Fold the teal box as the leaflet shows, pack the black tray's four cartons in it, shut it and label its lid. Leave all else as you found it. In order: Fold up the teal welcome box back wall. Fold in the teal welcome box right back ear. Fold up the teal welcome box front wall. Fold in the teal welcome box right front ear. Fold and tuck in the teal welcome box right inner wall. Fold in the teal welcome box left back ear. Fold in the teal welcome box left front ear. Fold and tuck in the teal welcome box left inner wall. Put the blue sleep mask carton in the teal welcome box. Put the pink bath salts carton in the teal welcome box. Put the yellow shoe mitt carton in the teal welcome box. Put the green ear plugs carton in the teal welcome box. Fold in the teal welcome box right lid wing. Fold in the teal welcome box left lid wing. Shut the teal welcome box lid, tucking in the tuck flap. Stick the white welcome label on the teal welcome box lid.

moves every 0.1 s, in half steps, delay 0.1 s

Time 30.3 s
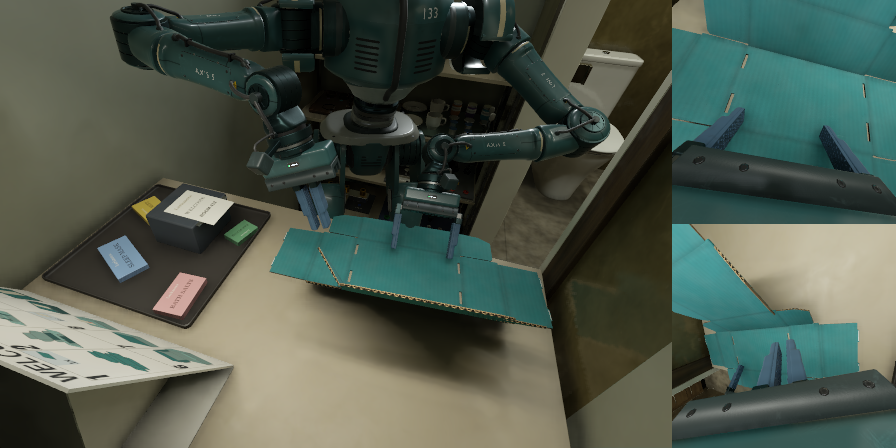C542 R492596354543588477412546513000e414545418 L548628375485572433402500521105e630579419

R463556442527498449500
R489566439526500453500
R513572442528502459500
R531570449529504465500
R557564467536506473500
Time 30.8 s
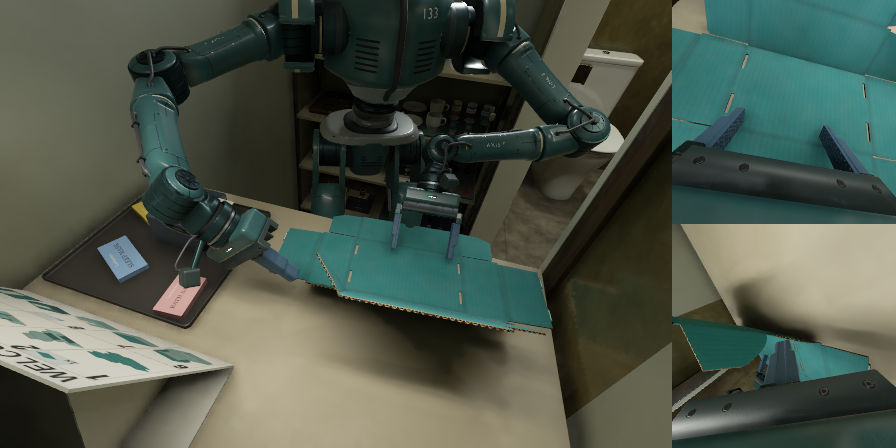C542 R487612338577563497440575529000e426563408 L548628375485572433402500521105e630579419

R579552484540504480500
R559532494528502488500
R522514498
hold
hold
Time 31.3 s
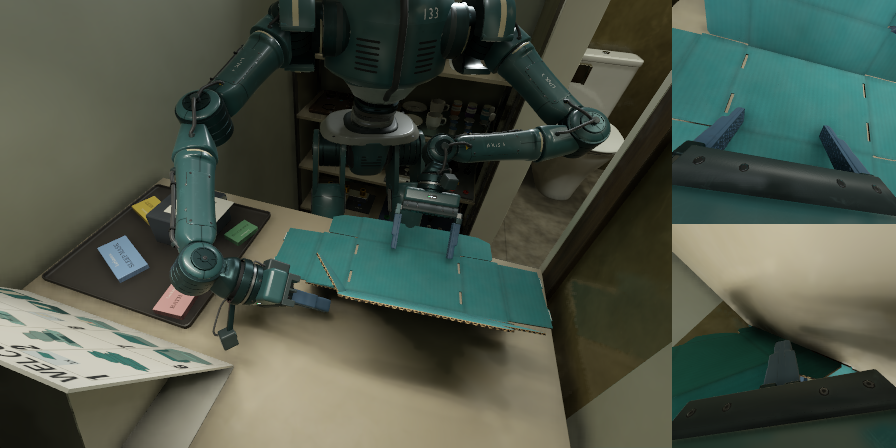C542 R499620335586551508451574547000e441571401 L548628375485572433402500521105e630579419

R525506507512502497500e509516502
R549508517521504494500e515524502
R553504526519502494500
R544492531513502496500
R529482537506500500500
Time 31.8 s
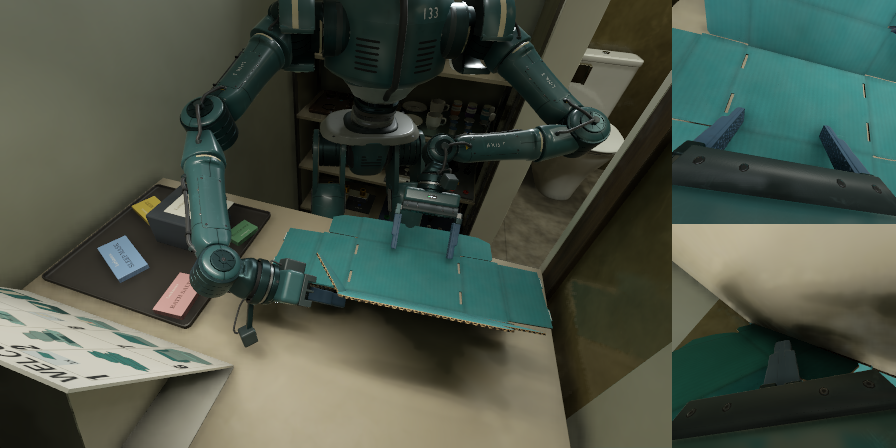C542 R507621339587547512454570555000e442574402 L548628375485572433402500521105e630579419

R521474544498496507500
R521478546489490520500
R526486547484484532500
R530498547484478544500
R532510545484476554500e520438469
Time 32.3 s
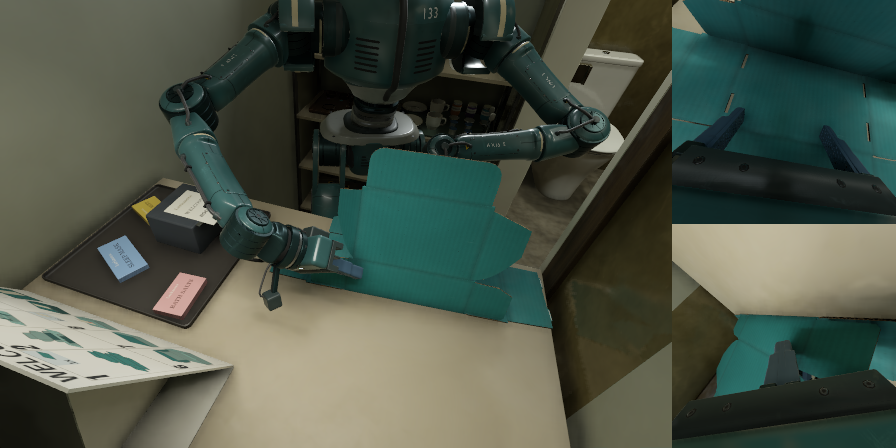C542 R514616351579560514442565549000e432568405 L548628375485572433402500521105e630579419

R528522540483478557500e534440465
R523534535482482553500e541452468
R516542527486488537500
R515548523494492523500
R514558521
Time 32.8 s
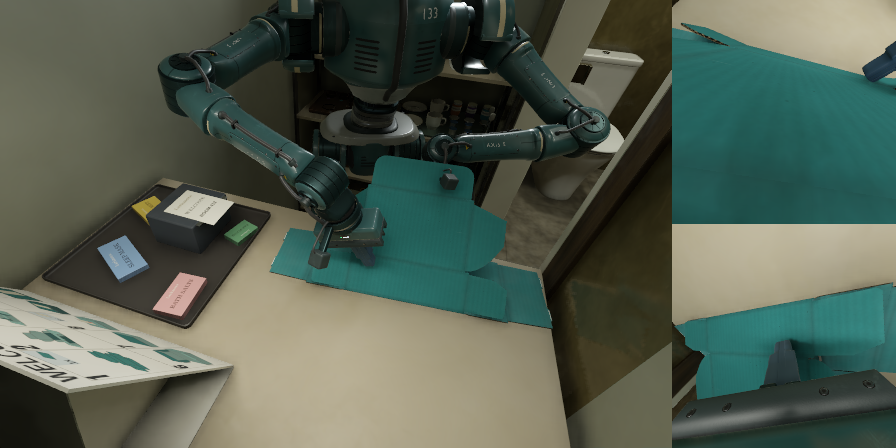C542 R519619359541590511412537528000e439554398 L548628375485572433402500521105e631579419

R513562517506498505500
R513564517
R513564515
R512562513
R510548507
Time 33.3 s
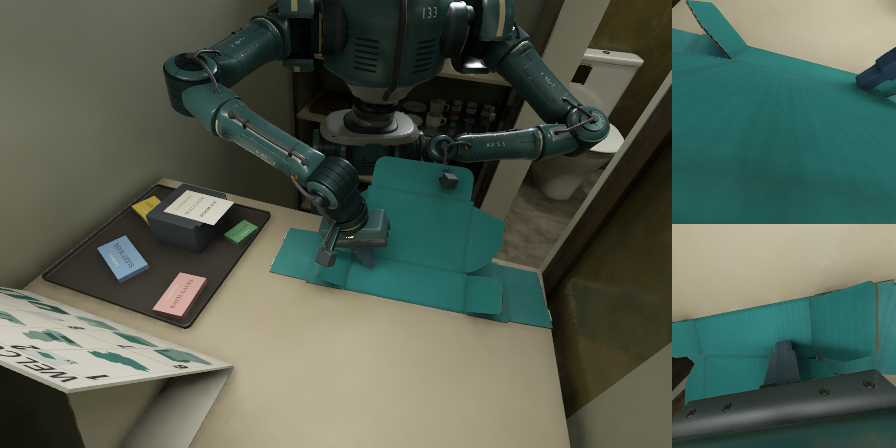C542 R520622361537592511409533527000e441555397 L548628375485572432402500521105e631579419

R507504494504502491500
R502474485508506479500
R493460469516514456500
R479462454522520438500
R461480438517524435500e464554535
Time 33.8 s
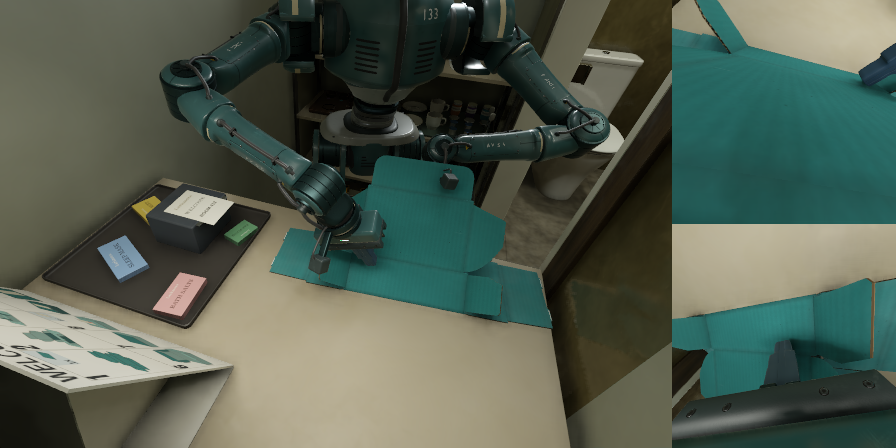C542 R519617358557580517421549536000e435562401 L548628375485572432402500521105e630579419

R455498432507524444500
R451514431490516463500
R445524432475508484500
R440528436459504503500
R438528445452500514500
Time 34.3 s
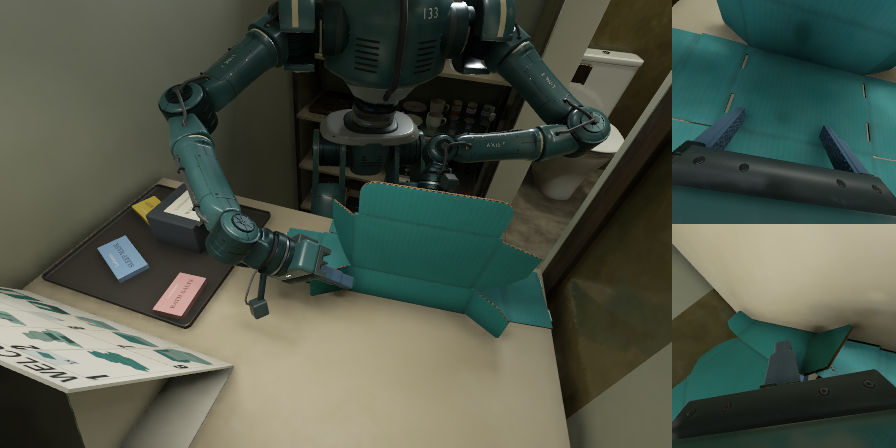C542 R506618341583556503447576539000e431570407 L548628375485572433402500521105e630579419

R459518466468500511500
hold
R499504496
hold
R499504502499500502500
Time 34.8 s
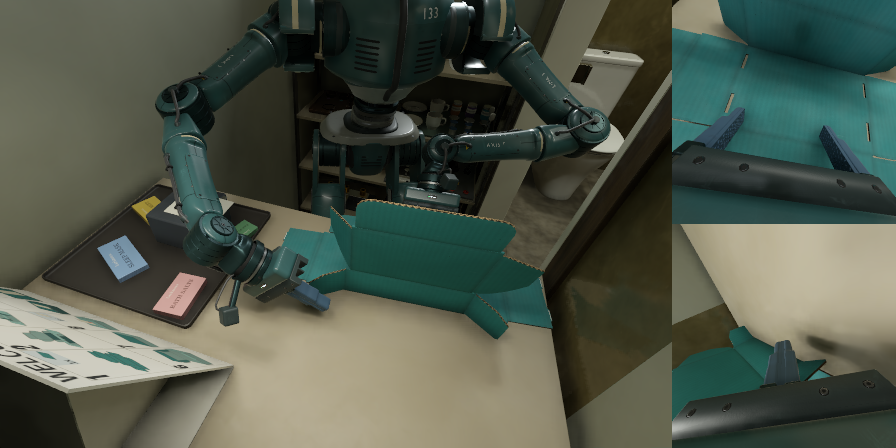C542 R498621335579561491442578524000e430571408 L548628375485572433402500521105e630579419

R491510527486500510500
R485514556476500517500e433476550
R483506571473500520500e430462553
R489496570476500524500
R499496554477502528500
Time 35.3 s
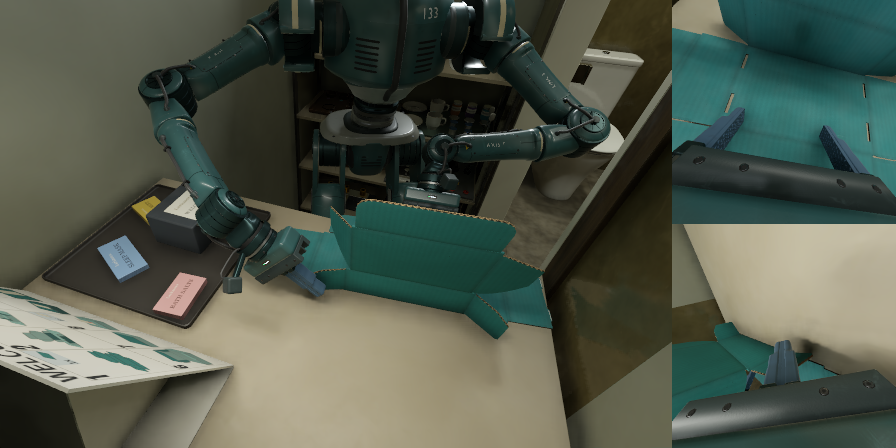C542 R495622348569569479432572511000e415563419 L548628375485572433402500521105e630579419

R510498541475504530500
R514498533473504531500e490466503
R521498531474504532500
R535496527476508534500
R548496522481512535500
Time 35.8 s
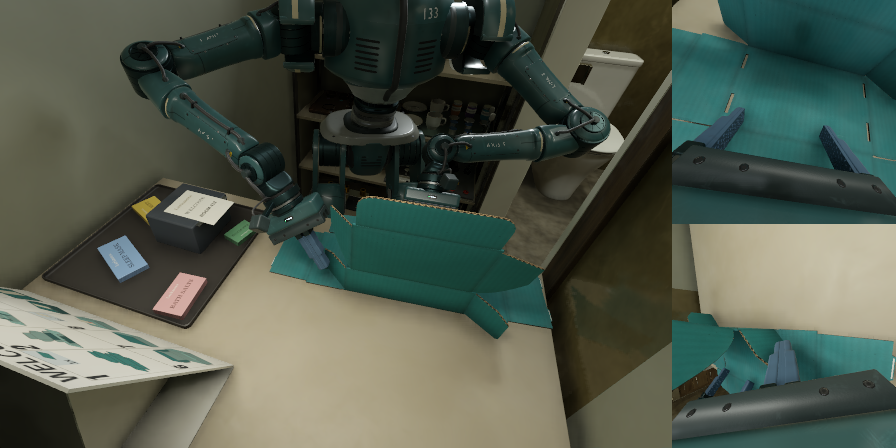C542 R499621360546579460413550499000e414557419 L548628375485572433402500521105e630579419

R558496506489516532500
R566498491498516530500
R565502471506510521500e591498426
R556506455510506512500
R540508451512504505500
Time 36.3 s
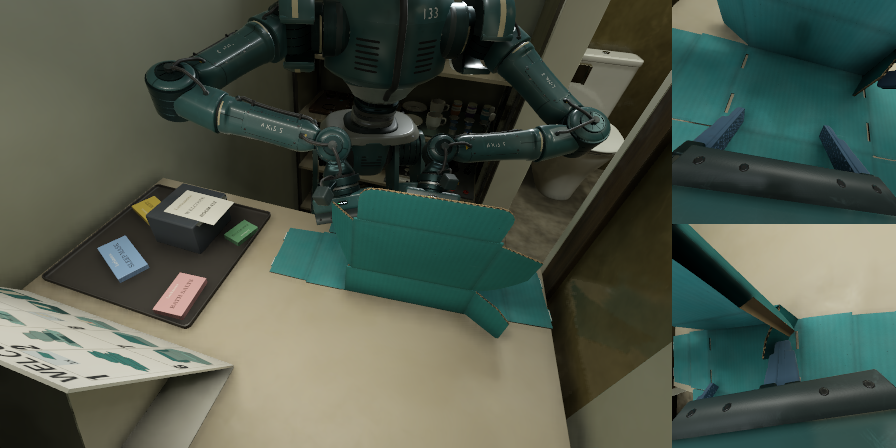C542 R515620358520586452404527507000e435559401 L548628375485572433402500521105e630579419

R525508457511502501500
R511504474
R499500498
R485496534495498497500
R468490563491496496500
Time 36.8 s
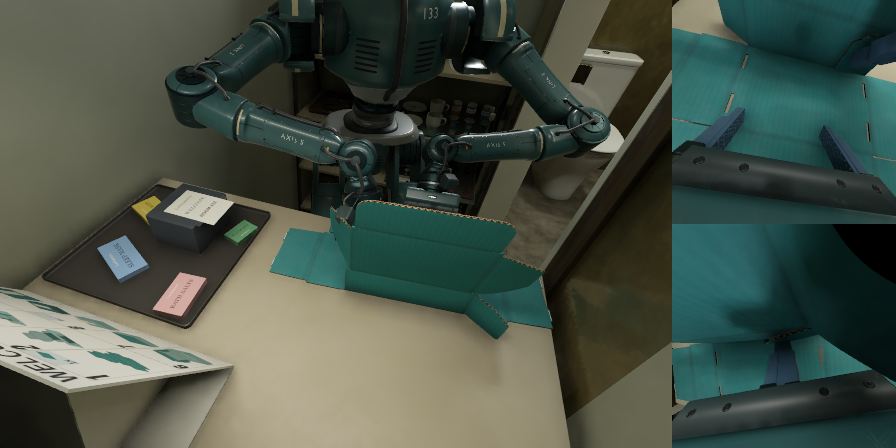C542 R520621352519588457404525510000e440559398 L548628375485572433402500521105e630579419

R448484571491498496500e429490543
R441478569494498495500 L501528502
R452474578506500498500 L501520502
R472476589515502502500 L501508498510502497495
R500484594516502504500 L502482487518500497500e498466480
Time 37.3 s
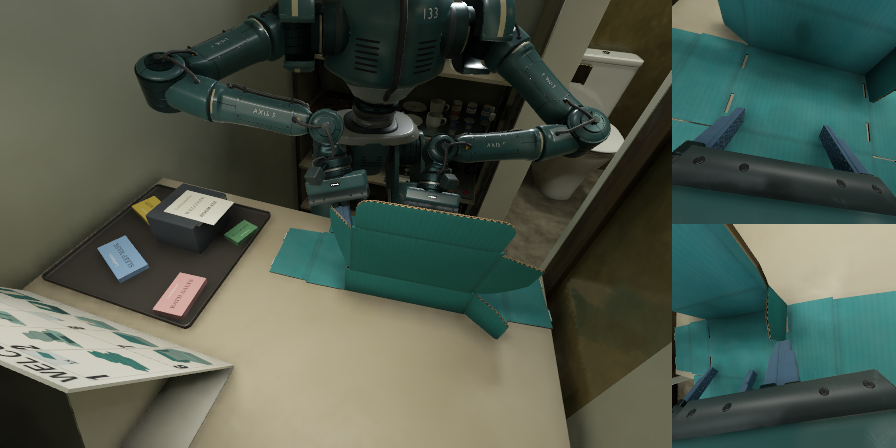C542 R508615372522586453404529507000e423557409 L548628375485573433402500521105e630579419

R522496591512502505500 L506462469529500494484e491446467
R545512579506502505500 L505470451547502489500
R562524563499502504500e584532445 L506494440563502486486
R565528554e596536450 L503502439563500488500
R559526547497502503500e590538459 L503502445557500490500
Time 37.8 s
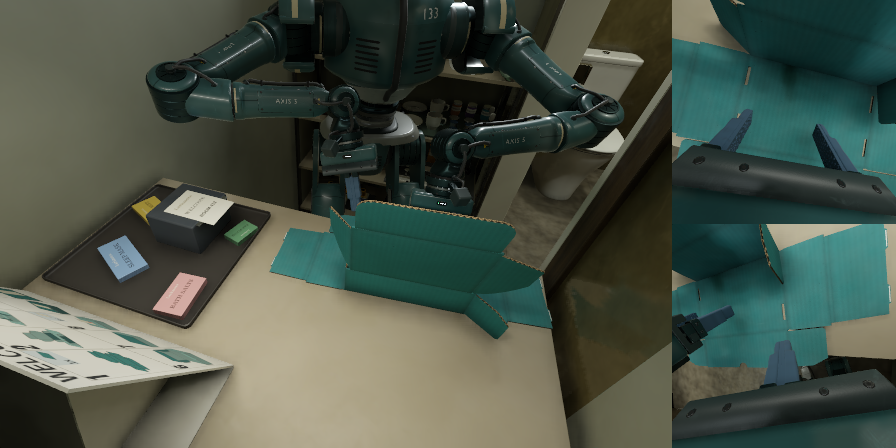C542 R518616395518589459404524511000e437563400 L549623363494595468402501521077e621566408

R555528547497502503500e589542470 L502508456547500491500
R556536544497500503500e590546480 L501526468532500495500
R550550536e575548493 L501538483518500497500
R529562513498500501500e535540505 L502538493
R507560494e503526510 L501528498499500498503
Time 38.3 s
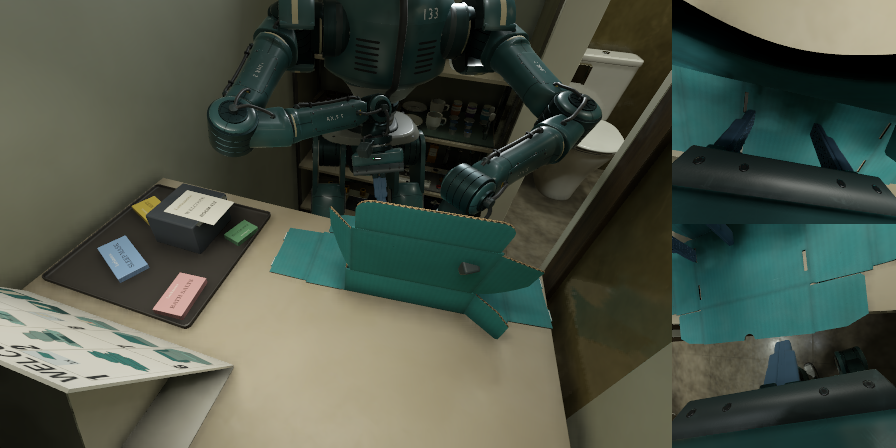C542 R532627406515589457403522511000e457574396 L549629354500600501402499522077e607566403

R498534492
L504516499500500500495
hold
hold
R499502498
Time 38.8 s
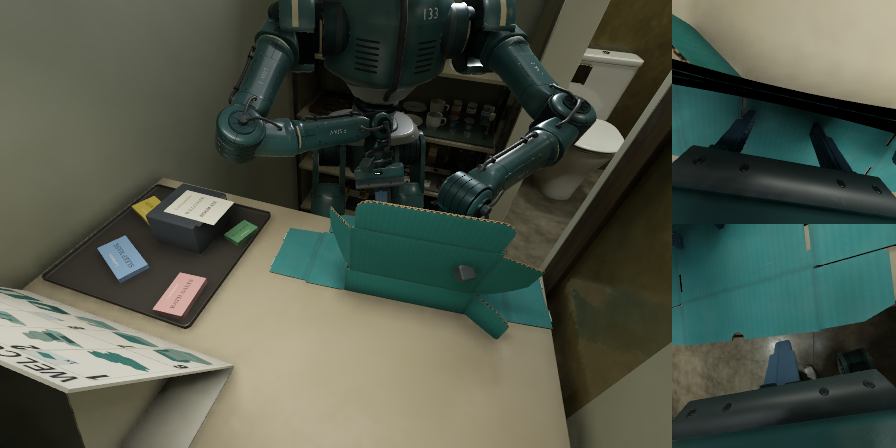C542 R532633405515589456403522511000e457576397 L549630354501600500402501522076e607566403

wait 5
R502498499
hold
hold
hold
R499498488 L501522502
R496492478 L501528502
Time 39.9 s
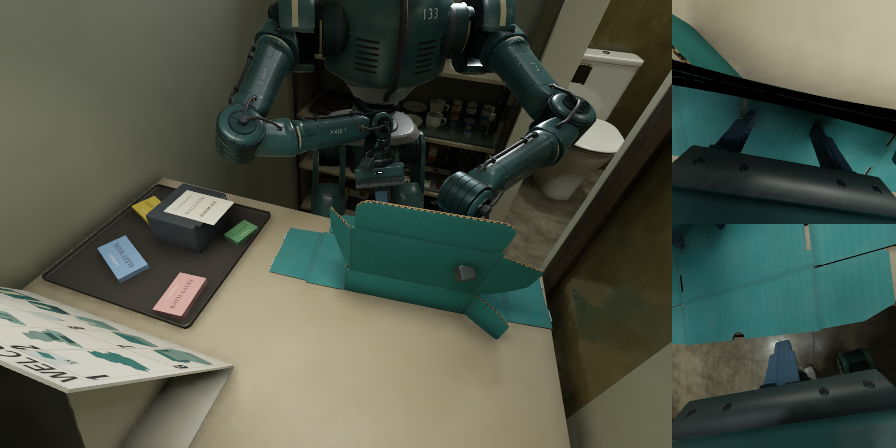C542 R532633405515589456403522511000e456575397 L549630354501600500402501522076e607566403

R496476478499500498500
R496460480501498498500
R494450471505498494500 L502528501502500501500
R493448460509500493500e460454497
R492456450519500493500
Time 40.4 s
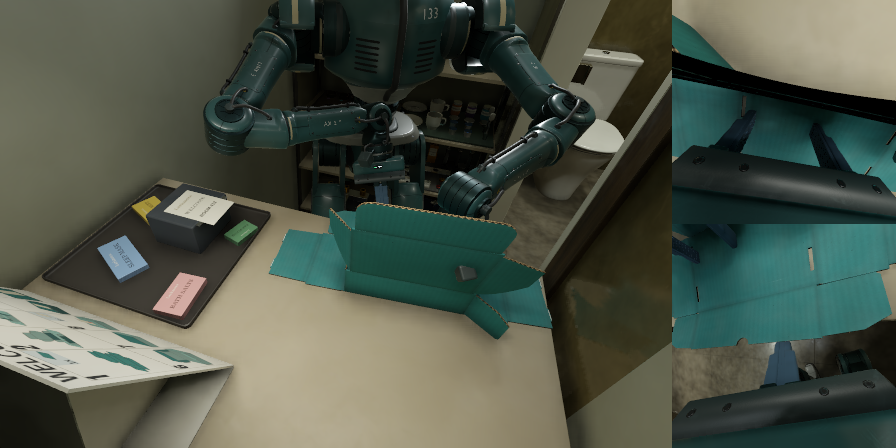C542 R531625401518589459403524511000e451570396 L549630354500600499402501521075e606567403

R492468442526500490500
R488476437532500489500
R488480435534500488500
R485488434529500492500
R485498432521500494500
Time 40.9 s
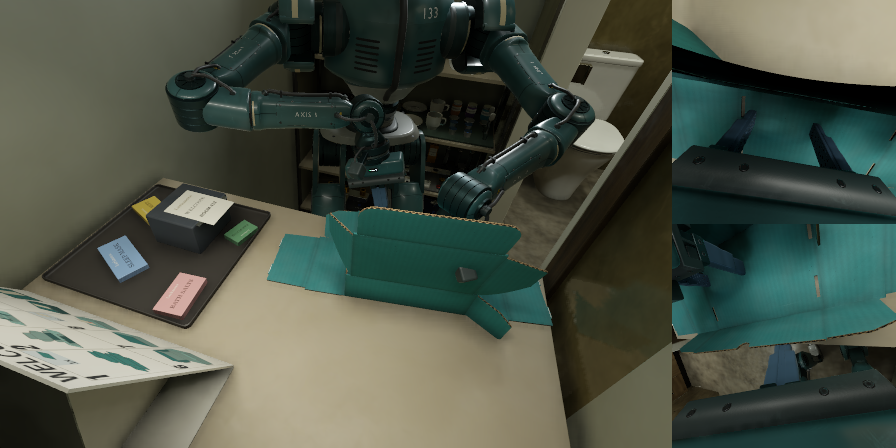C542 R528615386528595485406530518000e438560400 L549630354500600499402501521075e606566403

R487512433513500496500
R486526437506502498500
R491540453
R493548467
R494548481501500502500e504514501
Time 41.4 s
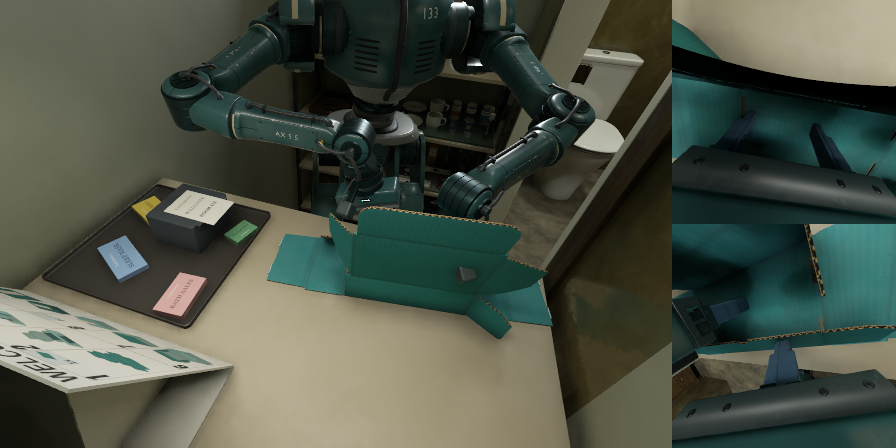C542 R525620372531595493407532521000e438563400 L549630354500600499402501521075e606566403

R494552485e506514500 L502528506
R494556487e506516500
R495556491
R496554493
R496546495
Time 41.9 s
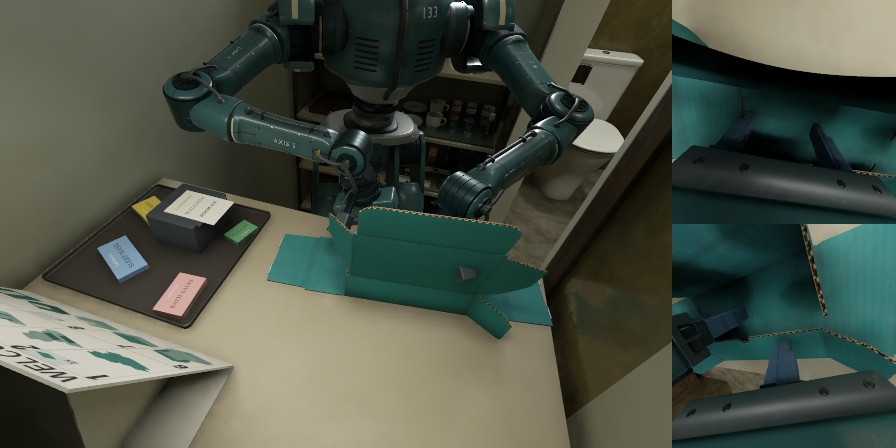C542 R525622371532594491408533520000e438563400 L549630354500600498402501521075e606567403

R499514504
R502476520
R507456548501500502500
R512458563496500501500
R510480572487500506500
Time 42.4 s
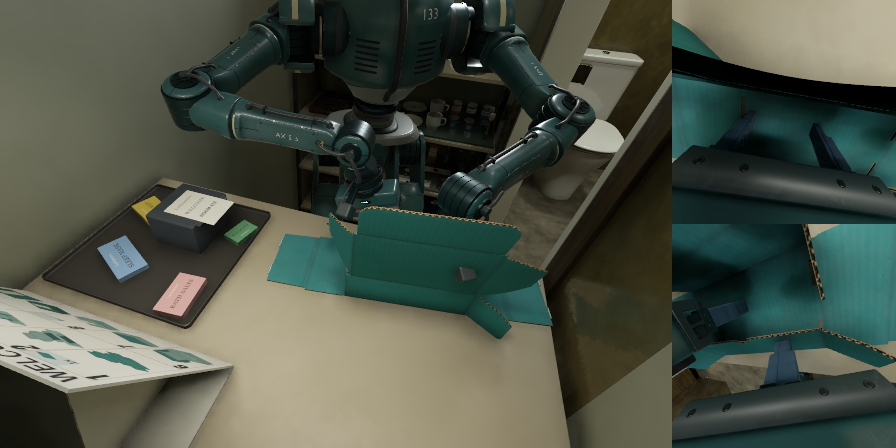C542 R526617377530595491407531520000e437561400 L549630354500600499402501521075e606567403

R501500575479500512500
R486514573475502515500e513502494
R470520569473502516500e507504496
R456522563475502513500
R451522554477500509500
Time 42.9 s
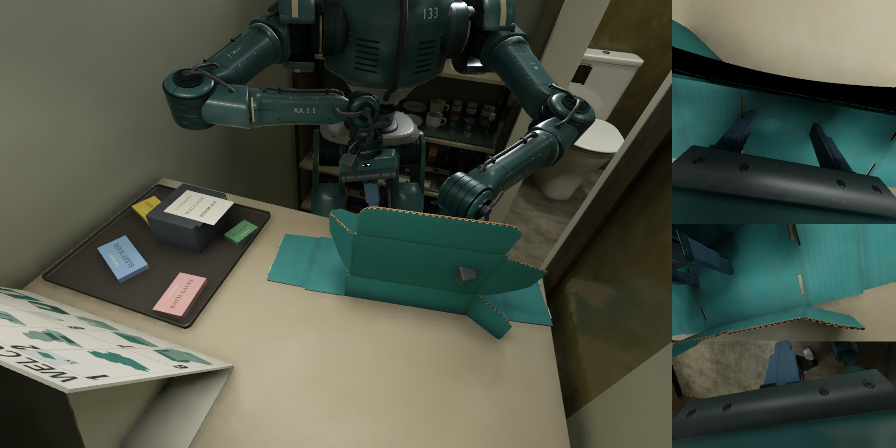C542 R522618397518594470404523515000e438562400 L549630354500600499402501521075e606566403

R467516530487500506500
hold
hold
R501502498500500500500
hold
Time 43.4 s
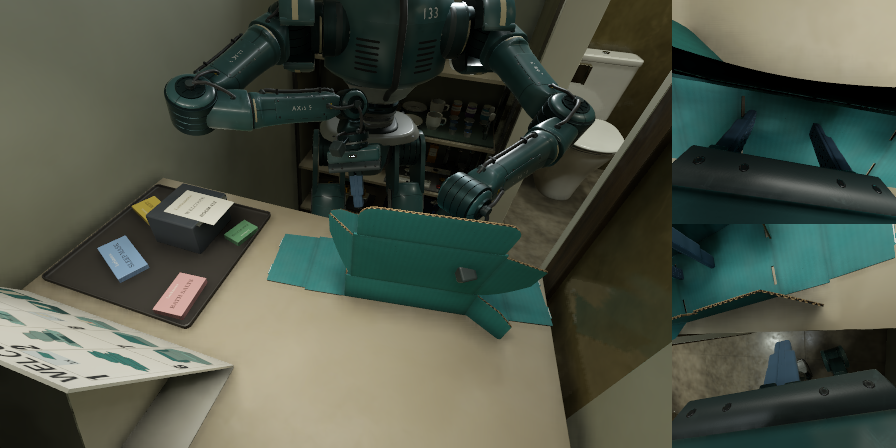C542 R516621403514592462403521514000e437564401 L549630354500600499402501521075e606566403

hold
R476516476506496498500
R454528455510494499500
R445530447510494499500
R449524446510494499500
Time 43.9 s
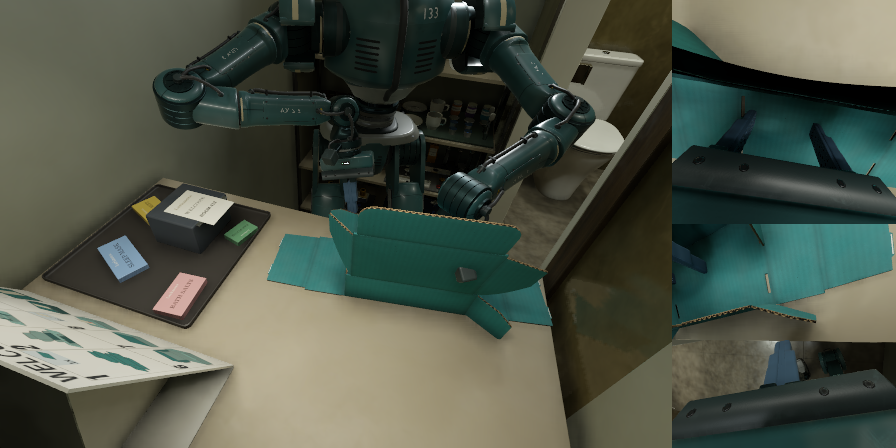C542 R510624397516593467403521512000e426561408 L549630354501600499402501521075e606566403

R460512439512496499500e460472528
R474498431514498498500e482468509
R497492426512500499500e507476488
R521490427510500499500
R543494440510500499500
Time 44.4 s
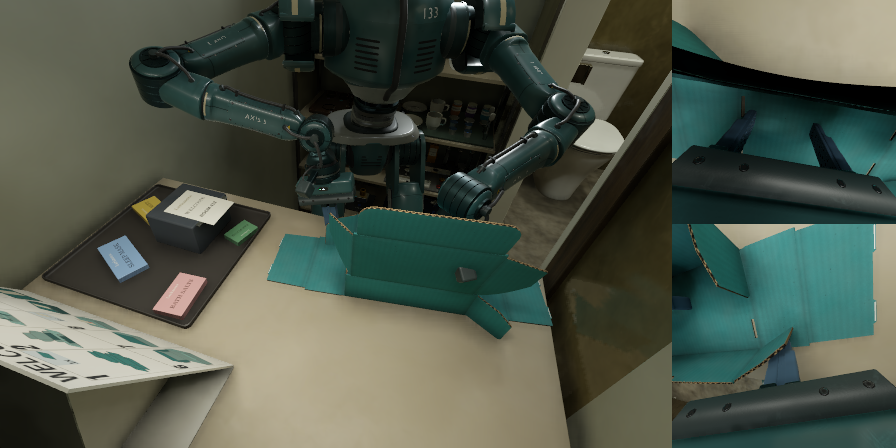C542 R503625380519596477403522512000e424555408 L549630354500600499402501521075e606566403

R562496455510500497500
R572502483510500497500
R572504504510500499500
R559506518508502500500
R544506523506502498500e532502482
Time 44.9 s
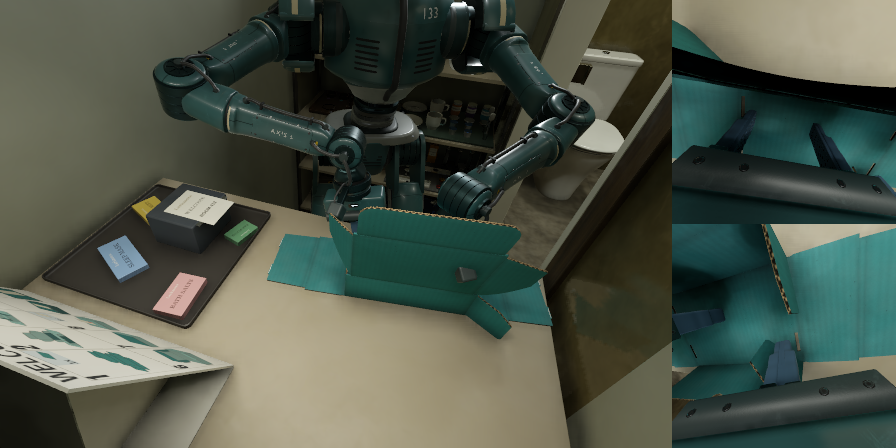C542 R518624374520597486403522513000e437557400 L549630354501600499402501521075e606566403

R521506517504500499500
R502502501
R471496473498500499500
R440490451494500500500
R415484458493500504500
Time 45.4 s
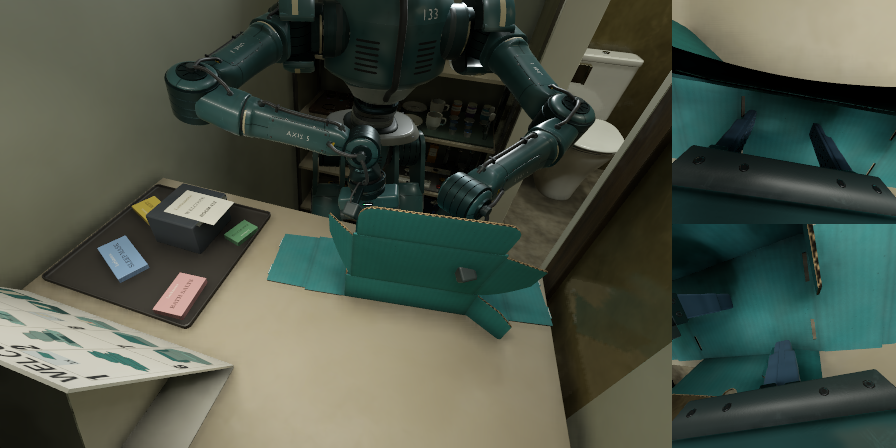C542 R522624375521597488404522515000e439557398 L549630354500600499402501521075e606567403

R402480476496500507500
R394480493503500512500e437470543
R390486502511502516500
R391492506514502519500
R390498509516502520500
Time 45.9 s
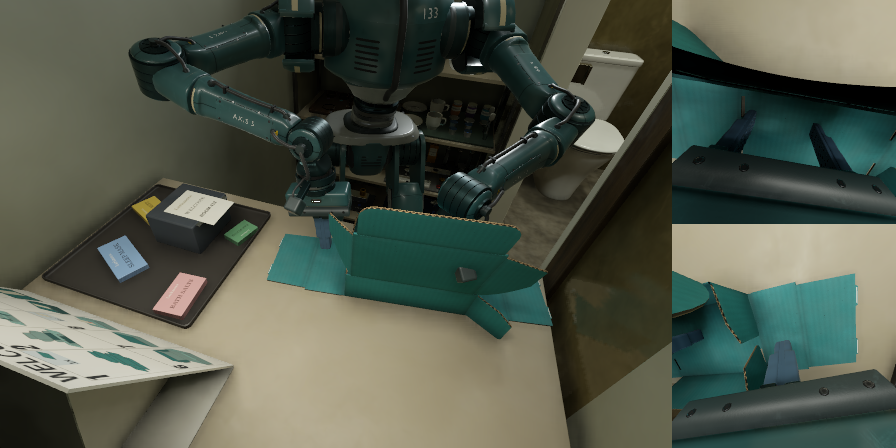C542 R492619370511599489402513515000e420550411 L549630354500600499402501521075e606566403

R393512510517502522500
R403530511516502520500
R438546508510500514500
R471552502504500507500
R492544500e507510494
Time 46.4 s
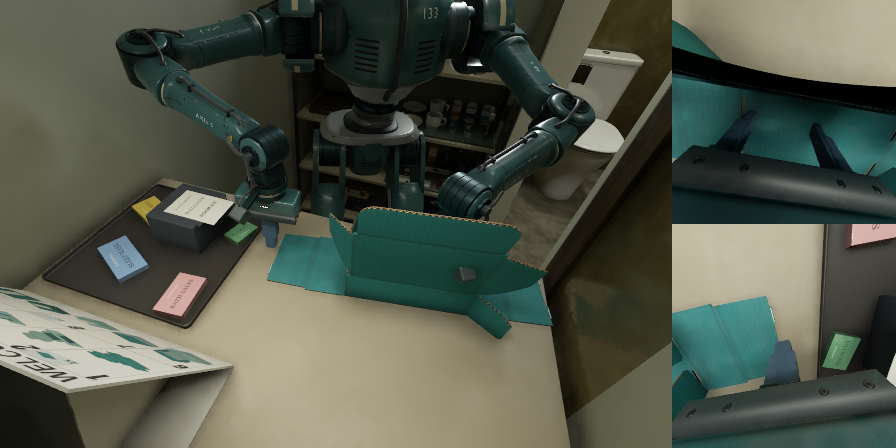C542 R469626373496600500401496517000e415552417 L549630354500600499402501521075e606566403

R499530498501500502500e508504491
hold
R501508498
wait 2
R509506495
R515504496
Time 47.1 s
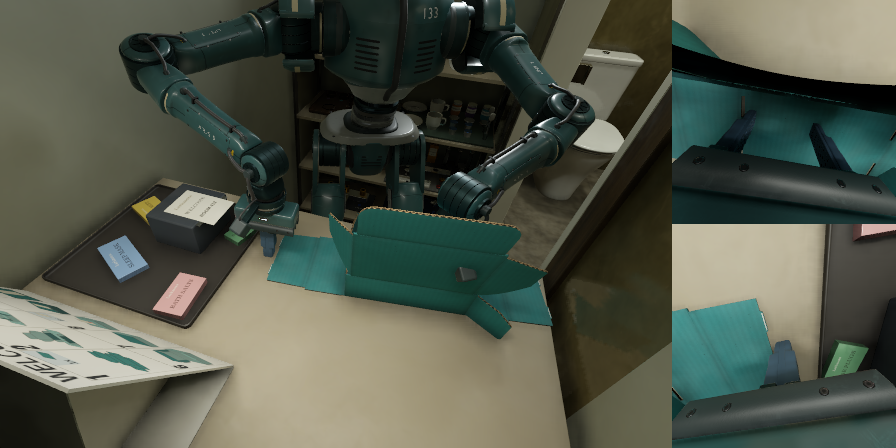C542 R468630373495600501402494517000e416552416 L549630354500600499402501521075e606566403

R523504493
R521500494
R517490495
R519480494
R521472494
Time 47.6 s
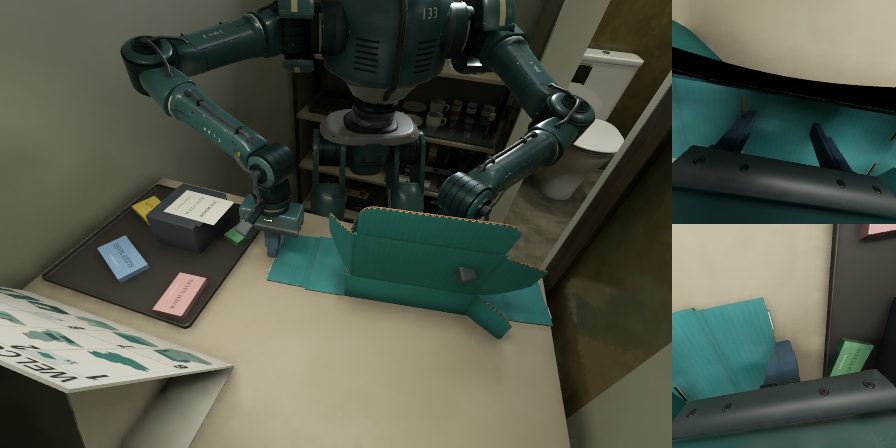C542 R471629373493600501402493517000e417552414 L549630354501600499402501521075e606566403

R525470493
R529466492499498488500
R535464490496498478500
R543466490494500471500
R553474489494500464500
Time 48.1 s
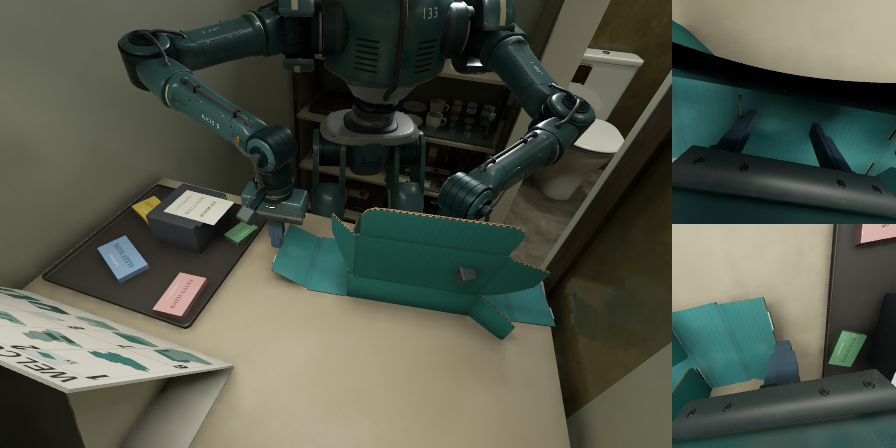C542 R475620372501600500401501517000e416550416 L549630354501600499402501521074e606566403

R563484488494498456500
R567492487493498454515
R555476488495500468500e495500506
R547462491498500484532e507488490
R543466492
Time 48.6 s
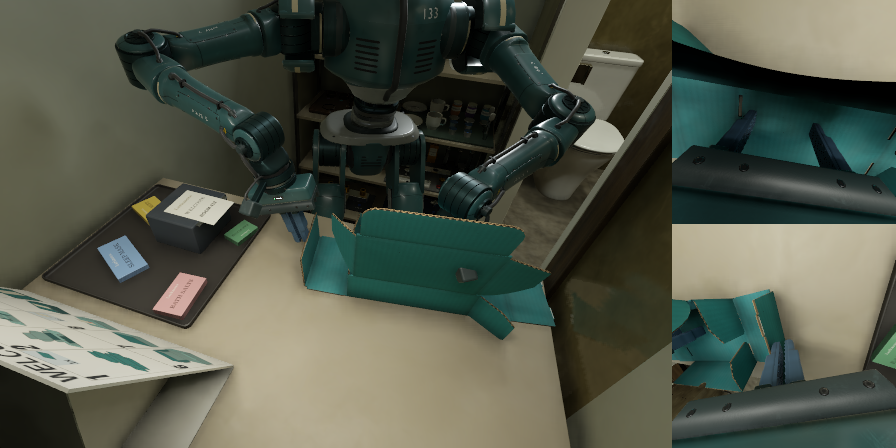C542 R488614370531595495406532516010e413551418 L549630354501600499402501521074e606566403

R539476491
R523488493
hold
R501502498
R501502498
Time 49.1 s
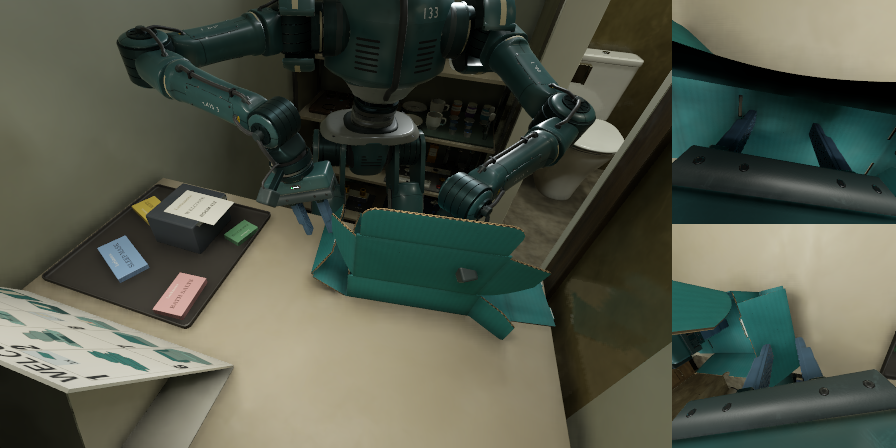C542 R495608368533594494407534515033e417549414 L549630354501600499402501521074e606566403

R503502497499500498515
R515504496493500496500
R527508494485500492528
R529510494482498488500
R529514494482498482524
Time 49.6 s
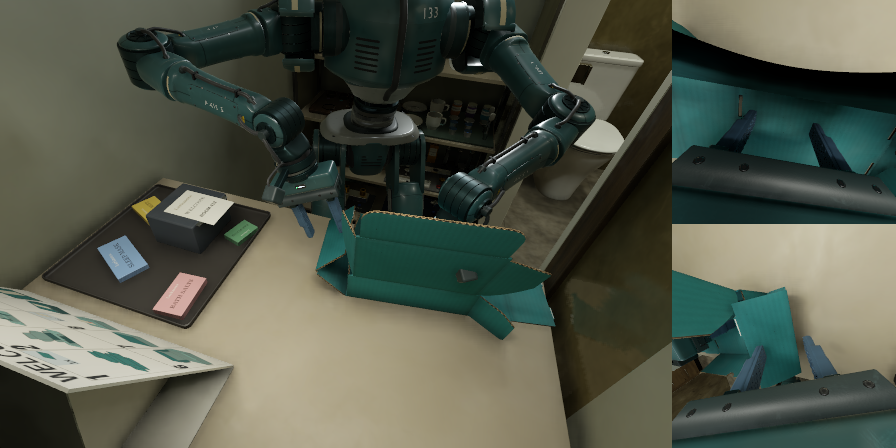C542 R499608368537592487409539513057e417550415 L549630354501600499402501521074e606566403

R526518495482496474500
R523520493481494470500
R535514492481494478495
R549508488481496491490
R552504487478500504500e528506467
